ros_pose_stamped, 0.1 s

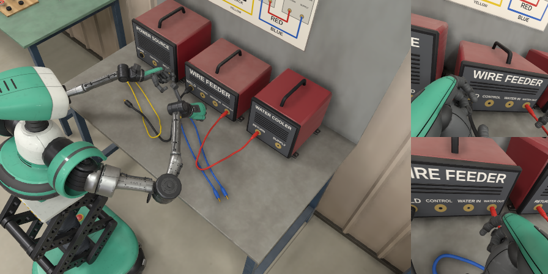R 635 -214 101, 18 38 -91, 87 -49 -3, 47, tips 15 4 123, 15 90 124, 7 43 74, -10 40 66, -21 39 59. L 661 -55 152, 21 -79 -57, -98 -15 -16, 25, tips 16 -19 107, 17 -74 108, 6 -44 75, -10 -40 66, -22 -39 60. Base. Camera -207 -978 1398, 47 39 -79, 65 -76 2
right_pose: {position: {x: 0.6353, y: -0.2144, z: 0.1006}, orientation: {x: -0.844, y: -0.492, z: -0.177, w: 0.121}}
right_gripper: {position: 0.0474}
right_thumb: {thumb_x: 0.0152, thumb_y: 0.0040, thumb_z: 0.1231}
right_index: {index_x: 0.0152, index_y: 0.0896, index_z: 0.1243}
right_middle: {middle_x: 0.0066, middle_y: 0.0432, middle_z: 0.0742}
right_ring: {ring_x: -0.0099, ring_y: 0.0400, ring_z: 0.0661}
right_little: {little_x: -0.0215, little_y: 0.0393, little_z: 0.0591}
left_pose: {position: {x: 0.6613, y: -0.0550, z: 0.1524}, orientation: {x: 0.648, y: -0.605, z: 0.391, w: 0.245}}
left_gripper: {position: 0.0247}
left_thumb: {thumb_x: 0.0160, thumb_y: -0.0191, thumb_z: 0.1067}
left_index: {index_x: 0.0166, index_y: -0.0739, index_z: 0.1077}
left_middle: {middle_x: 0.0060, middle_y: -0.0438, middle_z: 0.0747}
left_ring: {ring_x: -0.0101, ring_y: -0.0401, ring_z: 0.0658}
left_little: {little_x: -0.0218, little_y: -0.0395, little_z: 0.0596}
base: {forward: 0.0000, left: 0.0000, turn_left: 0.000}

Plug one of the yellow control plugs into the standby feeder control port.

right_pose: {position: {x: 0.6348, y: -0.2135, z: 0.1013}, orientation: {x: -0.844, y: -0.492, z: -0.177, w: 0.120}}
right_gripper: {position: 0.0470}
right_thumb: {thumb_x: 0.0152, thumb_y: 0.0038, thumb_z: 0.1231}
right_index: {index_x: 0.0154, index_y: 0.0892, index_z: 0.1241}
right_middle: {middle_x: 0.0066, middle_y: 0.0432, middle_z: 0.0738}
right_ring: {ring_x: -0.0099, ring_y: 0.0400, ring_z: 0.0662}
right_little: {little_x: -0.0212, little_y: 0.0393, little_z: 0.0592}
left_pose: {position: {x: 0.6610, y: -0.0541, z: 0.1528}, orientation: {x: 0.648, y: -0.605, z: 0.392, w: 0.245}}
left_gripper: {position: 0.0243}
left_thumb: {thumb_x: 0.0164, thumb_y: -0.0195, thumb_z: 0.1063}
left_middle: {middle_x: 0.0060, middle_y: -0.0433, middle_z: 0.0747}
left_little: {little_x: -0.0213, little_y: -0.0397, little_z: 0.0599}
base: {forward: 0.0008, left: 0.0480, turn_left: 0.018}
